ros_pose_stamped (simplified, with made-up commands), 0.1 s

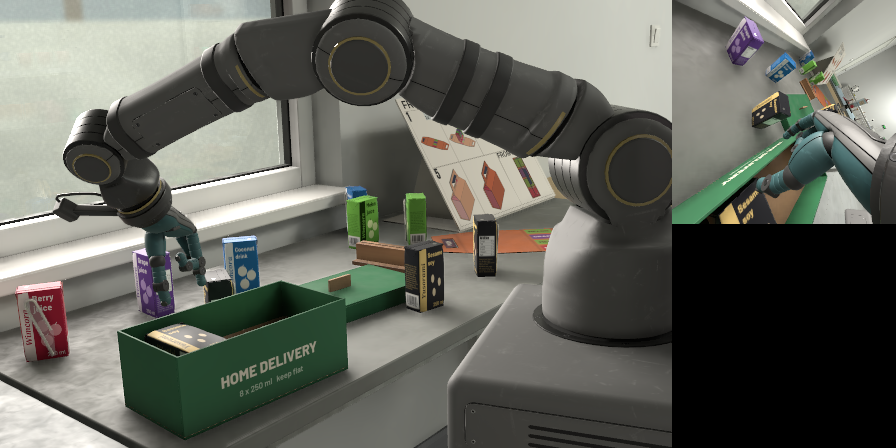R 556 23 121, -14 -1 -99, 0 -100 1, 43, tips 12 1 104, 12 77 105, 5 36 62. Base. Camera -9 795 408, 41 -89 -23, -91 -41 -4
pose: {position: {x: 0.5562, y: 0.0235, z: 0.1207}, orientation: {x: 0.998, y: 0.001, z: -0.070, w: 0.003}}
gripper: {position: 0.0431}
thumb: {thumb_x: 0.0123, thumb_y: 0.0012, thumb_z: 0.1044}
index: {index_x: 0.0125, index_y: 0.0772, index_z: 0.1053}
middle: {middle_x: 0.0052, middle_y: 0.0364, middle_z: 0.0617}
base: {forward: 0.0000, left: 0.0000, turn_left: 0.000}

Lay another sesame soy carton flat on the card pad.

pose: {position: {x: 0.5698, y: -0.0168, z: 0.1264}, orientation: {x: 0.982, y: 0.143, z: -0.124, w: 0.023}}
thumb: {thumb_x: 0.0123, thumb_y: 0.0007, thumb_z: 0.1044}
index: {index_x: 0.0126, index_y: 0.0776, index_z: 0.1052}
middle: {middle_x: 0.0052, middle_y: 0.0365, middle_z: 0.0619}
base: {forward: 0.0000, left: -0.0001, turn_left: 0.000}
